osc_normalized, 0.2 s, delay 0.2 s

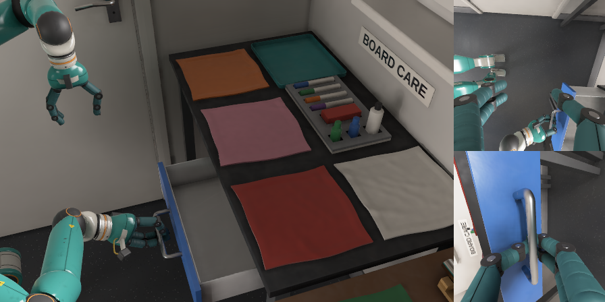R 580 -152 719, 86 1 -51, -51 2 -86, 0, tips 0 -2 142, 12 3 145, -12 3 145. L 441 122 930, -1 0 -100, 100 0 -1, 72, tips 0 45 146, 12 -44 147, -12 -44 147. Base. Camera 524 -846 1622, 22 70 -68, 95 -31 -1

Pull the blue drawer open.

[-0.109, 0.002, -0.004, 0.000, 0.000, 0.000, 1.00, 0.000, 0.000, 0.000, 0.000, 0.000, 0.000, 0.000, 0.000, 0.000, 0.000, 0.000, 0.000, 0.000, 0.000, 0.000, -0.16, 0.000, 0.000, 0.000, 0.000, 0.000, 0.000, 0.000, 0.000, 0.000, 0.000, 0.000, 0.000]
